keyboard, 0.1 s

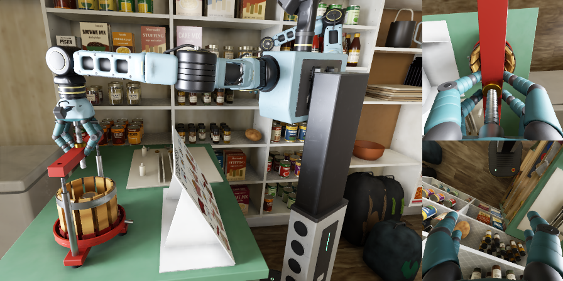R 268 149 1307, 0 100 0, -81 0 -59, 112, tips 19 -66 131, 19 66 131, -19 66 131, -19 -66 131. L -337 236 624, 0 100 0, -100 0 -9, 25, tips 19 20 130, 19 -21 130, -19 -21 130, -19 20 130. Base. Camera 507, 1 31 95, 100 -3 0

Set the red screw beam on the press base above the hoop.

L> x15
